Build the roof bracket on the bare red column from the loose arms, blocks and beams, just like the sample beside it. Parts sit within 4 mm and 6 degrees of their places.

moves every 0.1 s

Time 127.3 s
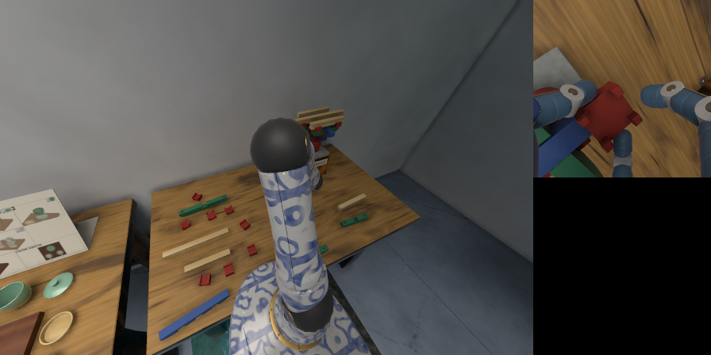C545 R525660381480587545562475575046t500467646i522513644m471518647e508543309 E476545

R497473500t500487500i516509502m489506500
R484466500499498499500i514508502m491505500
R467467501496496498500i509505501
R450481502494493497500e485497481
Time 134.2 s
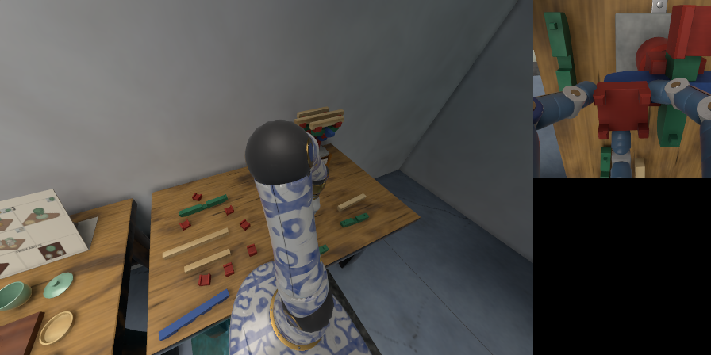C545 R538658352498600500512500599044t500469646i527515647m475513646e506540302 E476545

R500507500
R500507500
R500506500
R500504500
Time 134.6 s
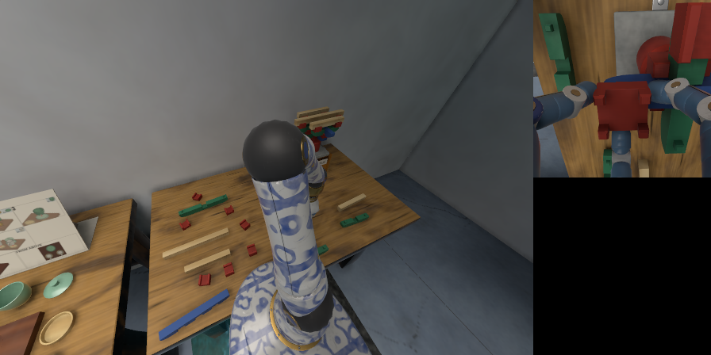C545 R538661351499600501514499599044t500469646i527515647m475513646e505541304 E476545

R500503500
R500503500
hold
hold
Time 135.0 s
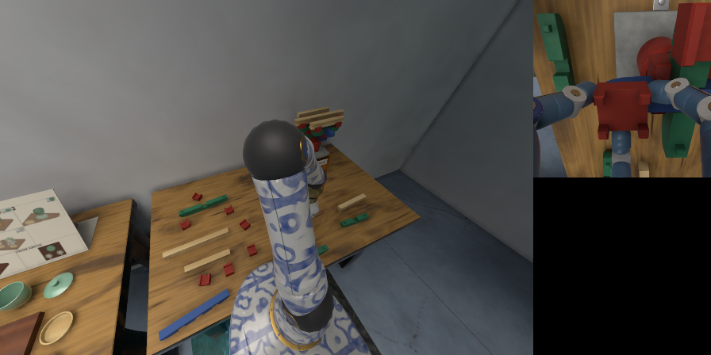C545 R538662351499600501514499599044t500469646i527515647m475513646e505541305 E476545

R501499500t500505499i495495498m501500500
R502499501500499500500t500502499i498498499
Rt500499500i501500500m499500500
Rt500499500i501500500m499501500
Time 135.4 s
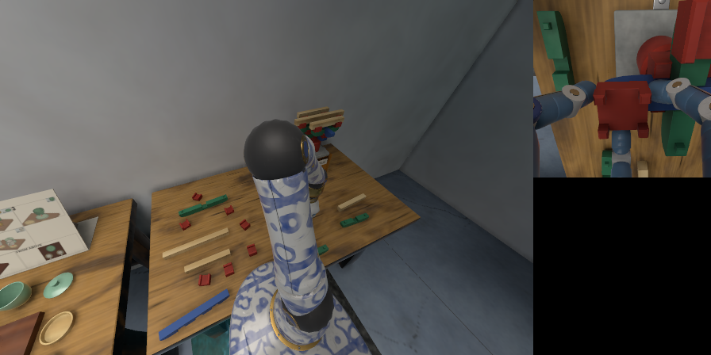C545 R539662352499600501513499599046t500468646i528516647m475513646e505541305 E476545

R500499500t500498500i502501500m498501500
R500496500t500498500i502501500m497502500
R500485500t500494500i505502500m494504500
R498474501t500491500i508505500m490506501
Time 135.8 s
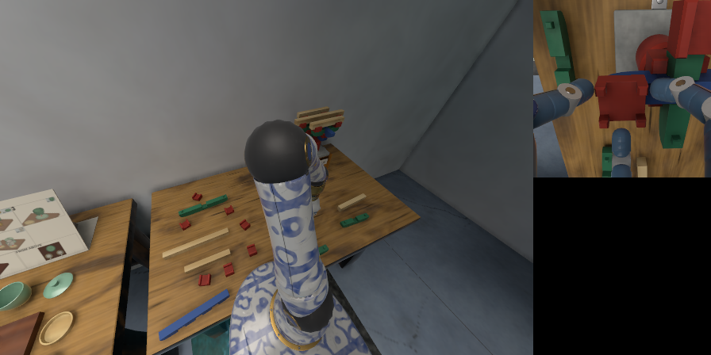C545 R539658352499600501513499599056t500463647i532518647m470516646e506540302 E476545

R486466505m491506501
R472466511500499500500e499493473
R457480518t500498500e485501488
R445497523500498500500e471509504
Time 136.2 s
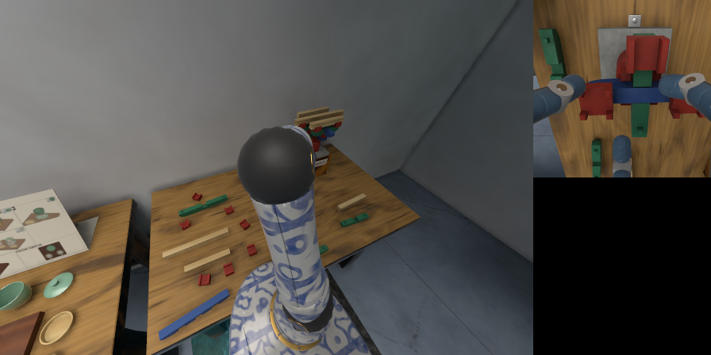C545 R528647356499600502512498599069t500458646i537521647m463521647e505538293 E476545

R441510525499498500500
R440516525500498500500
R443520524500498501500
R444524523500498501500
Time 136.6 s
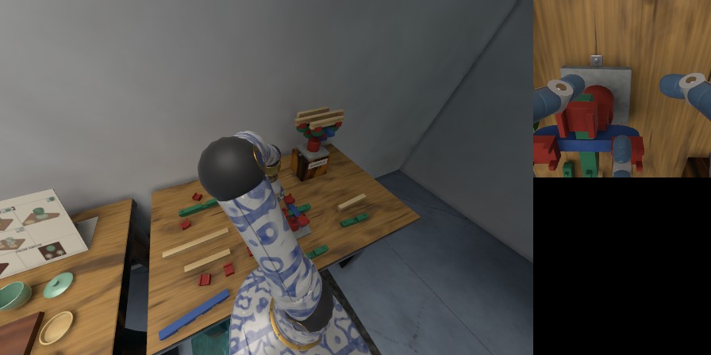C545 R501654367500600500509500600070t500457646i537522647m463521647e490545300 E476545

R445528523500498501500
R445530522501498501500
R446532522501498501500e468532517
R447533522501498501500
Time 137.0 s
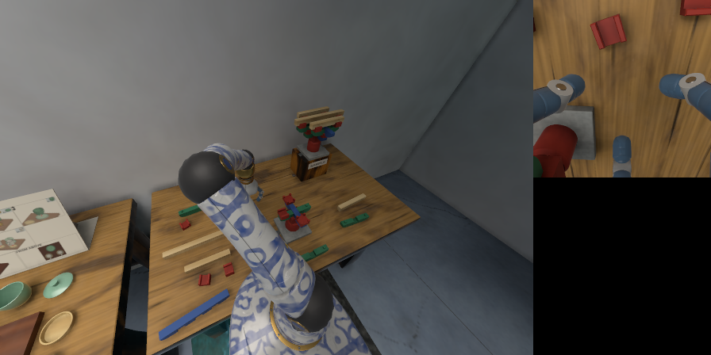C545 R478667376501600500506500600070t500457646i537522647m463521647e475557308 E476545

R446534522500498501500
R448533521501498501500
R453532519501498501500
R459530516
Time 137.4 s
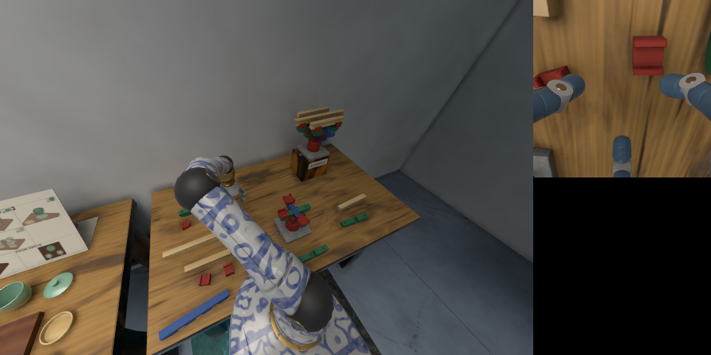C545 R457680384501600499503501600070t500457646i537522647m463521647e465574315 E476545

R471526512501499501500
R483521507
R493513503
hold
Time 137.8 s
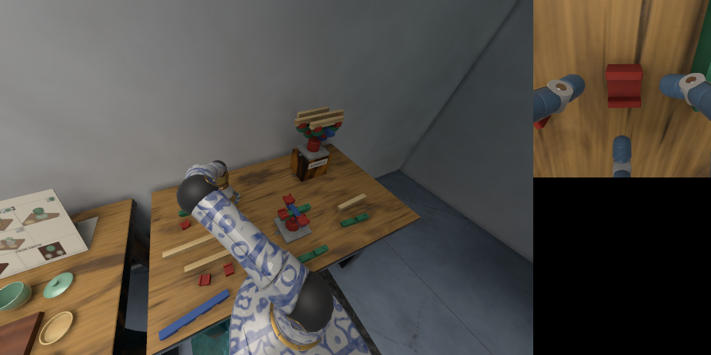C545 R451687387501600500503500600070t500457646i537522647m463521647e462582319 E476545

hold
hold
R500513501500499501500t500505500i495497500m505497500e497510503
R500526502t500511500i490494500m510494500e496518508
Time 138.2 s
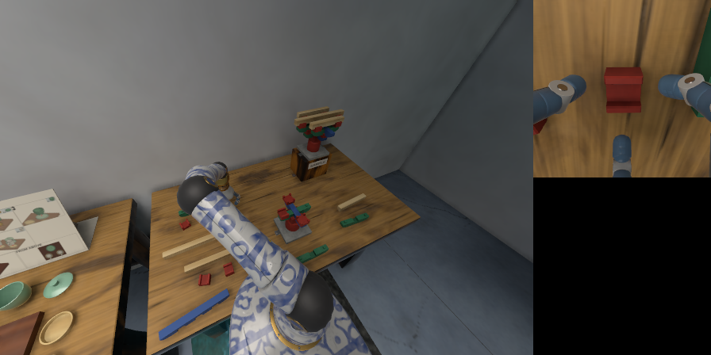C545 R451691387500600500502500600065t500460647i535520647m465520647e462583319 E476545

R500527502500499500500t500512500i489494500m511494500
R500519501t500512500i489494500m511494500
R500509499t500502500i497498499m503498499
Rt500505498i492495497m508496497
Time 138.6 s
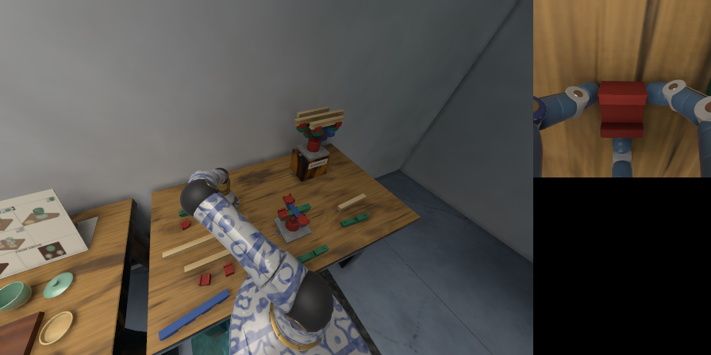C545 R451698387500600500501500600042t500471647i525515646m476514646e461589321 E476545

R500500500t500506498i493495497m507496497
hold
Rm503498500
hold
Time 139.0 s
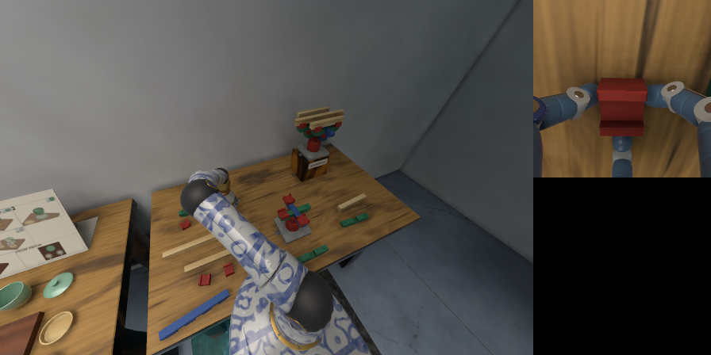C545 R451698387500600500501500600036t500472646i523514646m480512645e461589321 E476545

hold
Ri495495499
R500497500
R500486500
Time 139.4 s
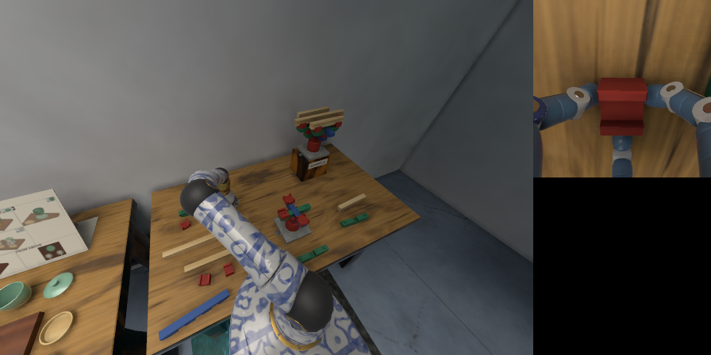C545 R451697387500600500501500600036t500472646i522514646m480512646e461589321 E476545

R503472499500499500500i496494498
R515459497500493500500
R530453494499486500500
R543454493499480500500e523458491
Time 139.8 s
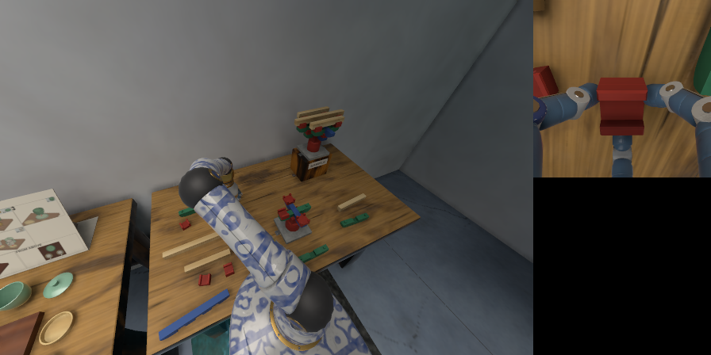C545 R459680386499600500488500599036t500472646i522514646m480512646e465576318 E476545

R551458492499476499500
R554462491499473499500
R556463490499472499500
R557465490499472499500
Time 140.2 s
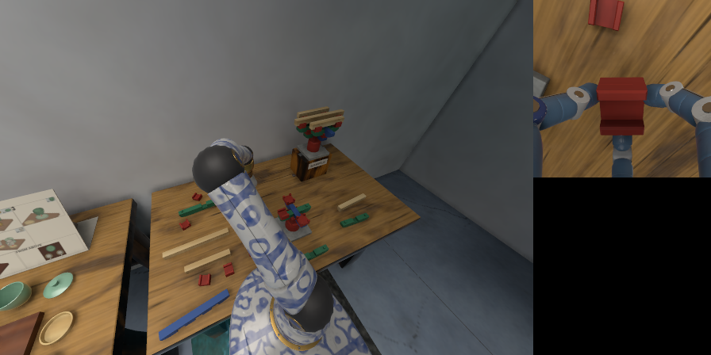C545 R481664382499600501451499587036t500472646i522514646m480512646e479559314 E476545

R557467490499471499500
R559471490499471499500
R561474490499471499500i497494497m501499499e536479492
R563479489499471499500e534483493
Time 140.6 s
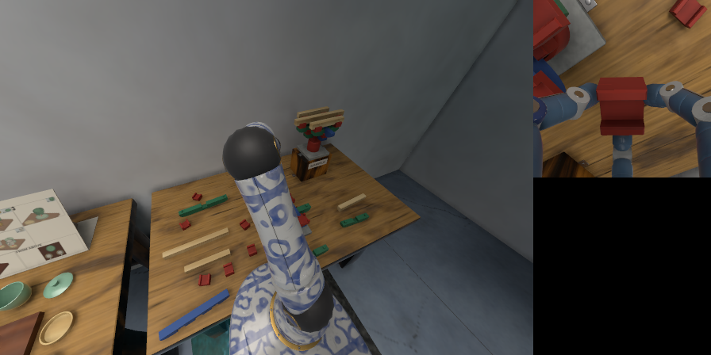C545 R506652379499600501419499559036t500472646i523513646m480512645e496547310 E476545

R564486489499471499500e532487496
R565495489499472499500
R565502489499474499500
R560507490499477499500m500499500
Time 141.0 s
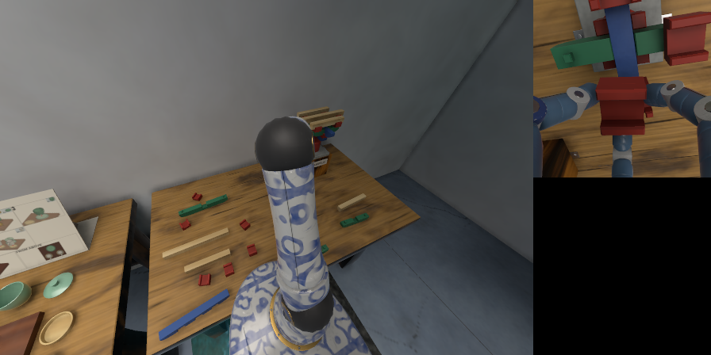C545 R534650374499600500403499523036t500472646i523513645m480512645e509543310 E476545

R551511491500481499500
R533515494500488499500
R517516497
R506511499
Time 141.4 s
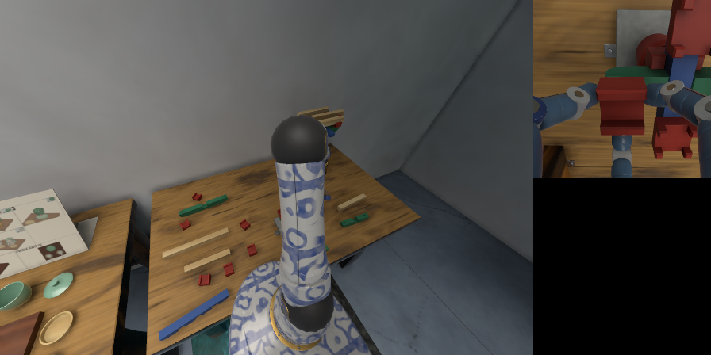C545 R546657372500600499400500509036t500472646i523513645m480511645e516544315 E476545

hold
R500500500500500500500
hold
hold
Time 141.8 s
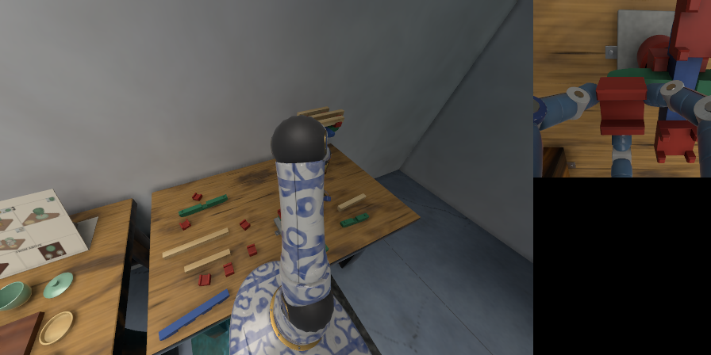C545 R546657372500600499400500509036t500472646i523513645m480511645e516545316 E476545

R498503501500502498500
R497507501501504497500
R497508501
R499507500
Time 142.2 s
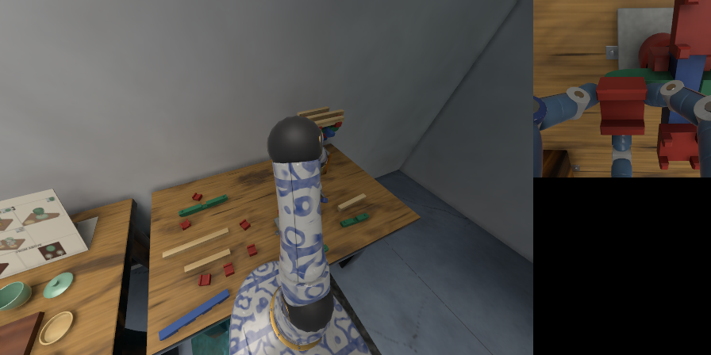C545 R545660373502600500401502512036t500472646i523513645m480511645e514546317 E476545

R500506500
R500506500
R500505500
R500503500
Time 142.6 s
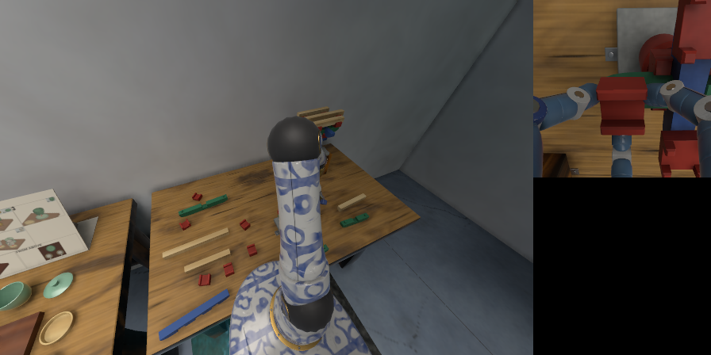C545 R545662373502600500401502513036t500472646i523513645m480511645e514547318 E476545

hold
R500500500
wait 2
R501500500500501500500t500503499i498497500
R501499499500502500500t500501500i500499500
Rt500499500i501500500m499501500
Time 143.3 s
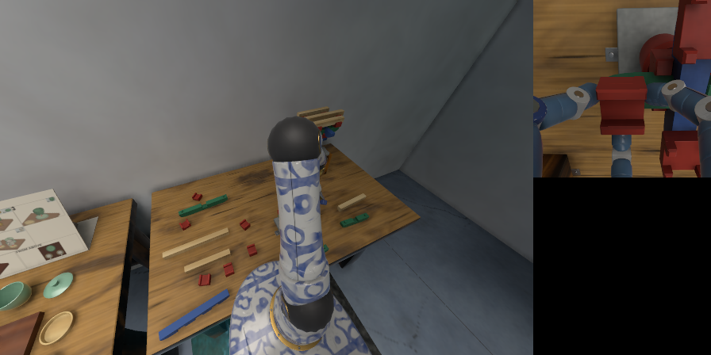C545 R546662373502600500401502514037t500472646i524514646m480511645e515547318 E476545

Rt500498500m498501500
R500499500t500498499i501500499m497502500
R500496500t500497500i502501500m497502500
R500485500t500494500i506504500m492505500e497496493
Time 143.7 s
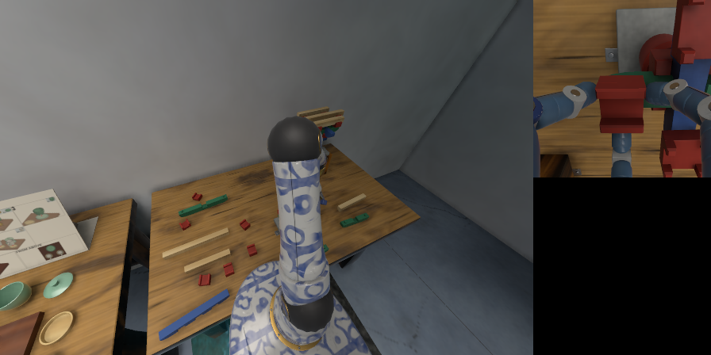C545 R546661372502600500401502514042t500469646i526515645m477513645e515546318 E476545

R498474501i506504501m492505501
R486465504500501500500i504502501
R471465506499503501500
R454477510498504501500
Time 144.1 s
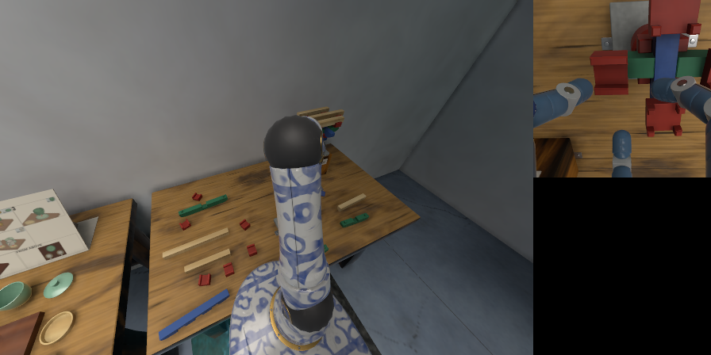C545 R540649374502600500401502516056t500464646i531518646m470517646e512542310 E476545

R442493513498505502500
R437504515498505502500i500501500
R438508515498506503500e474512510
R437511515498506503500
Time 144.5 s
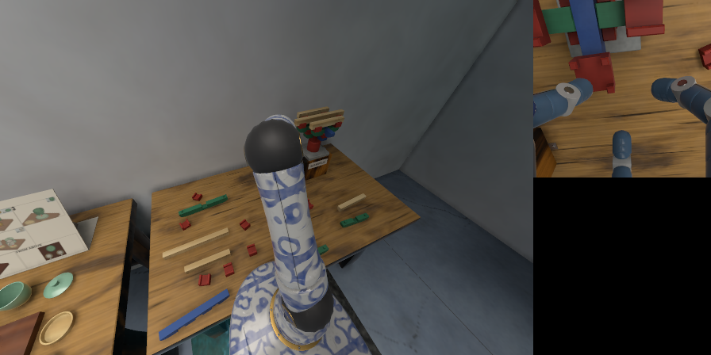C545 R515648379499600497403500524056t500464646i531518646m469517646e503545311 E476545

R437514514498506503500
R439516514498506503500
R439518514499507504500
R440521514499507504500
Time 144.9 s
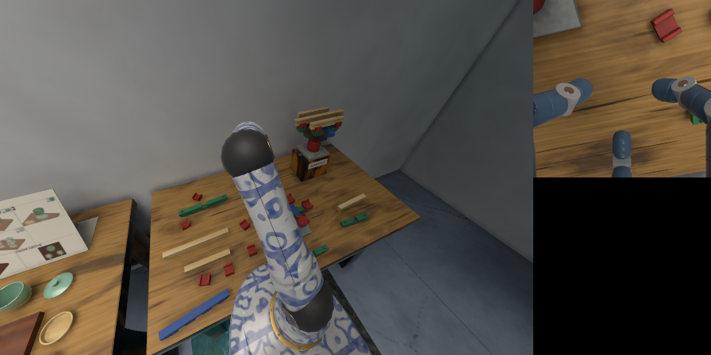C545 R488654385496600494406498533056t500464646i531518646m469518646e492553317 E476545

R441522513499507504500e473526514
R441523513499506503500
R441524513499506503500
R442525514499507504500
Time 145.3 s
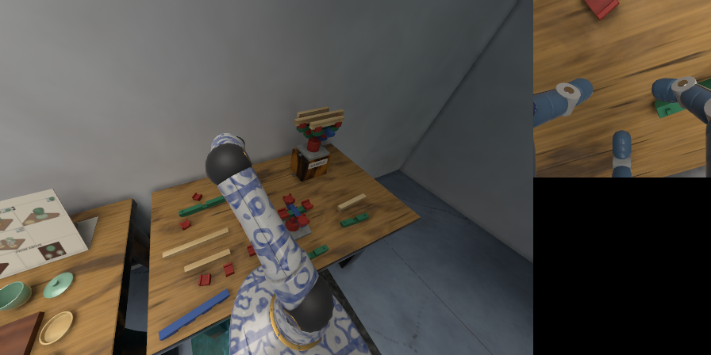C545 R463664390492599491409496541056t500464646i531518646m469518646e481565324 E476545

R442525514500507504500
R441525514500506504500
R442526513500506504500
R446526513500505504500
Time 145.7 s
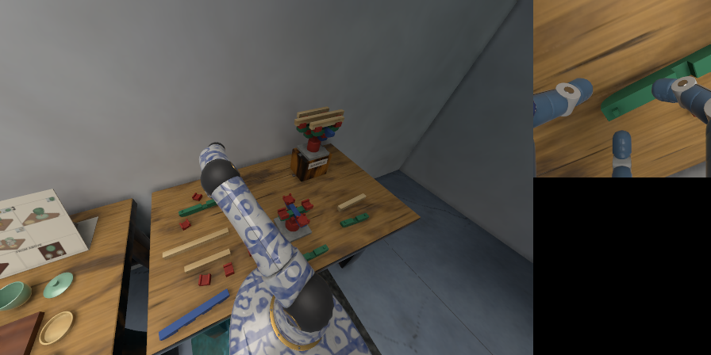C545 R438674395487599491414493550056t500464646i531519646m469518646e473582330 E476545

R454524511500504503500
R468521508500503503500
R481518505
R492510503501501502500
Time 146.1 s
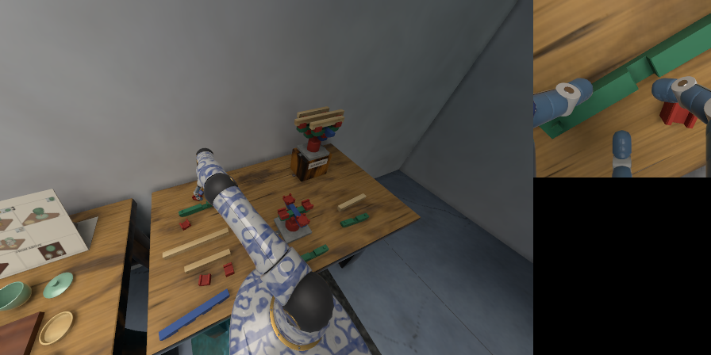C545 R423683398484598490416492554056t500464646i531519646m469518646e470598335 E476545

R497504502
R500500501
hold
R500501500t500502500i498498500m502499500
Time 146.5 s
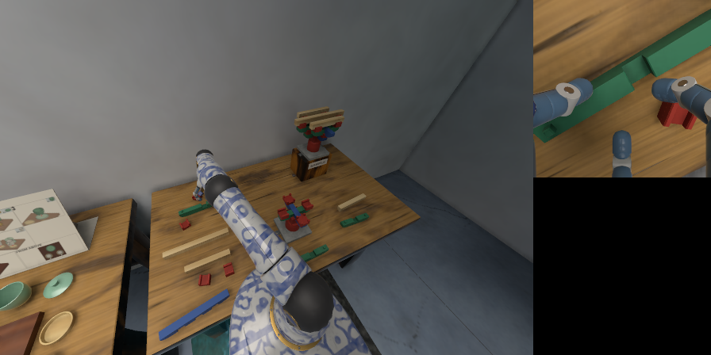C545 R423684398483598491416491554056t500464646i531518646m469518646e470599335 E476545

R500509498500501500500t500508500i493496500m507496500
R500518496500502500500t500511500i490494500m510495500
R500523496t500511500i490494500m510495500
R500523498t500511500i490494500m510494500
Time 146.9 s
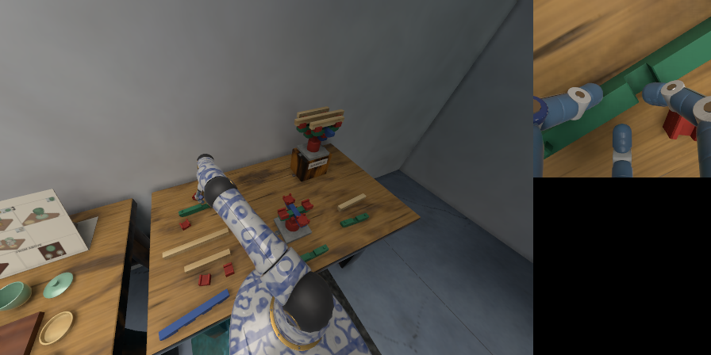C545 R423691397483598491417491555036t500475646i522513647m478513646e469601335 E476545

R500515500t500502499i497498499m503498499e497511500
Rt500505498i493496497m506496497
Rt500507497i491495495m509494495
hold
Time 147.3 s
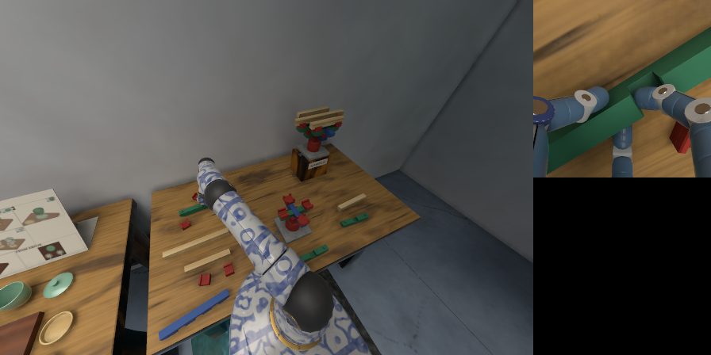C545 R423694397483598491417491555025t500479646i517510645m482511645e468604335 E476545

Rt500507497
Ri493496497
hold
Rm508494496
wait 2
R500487500
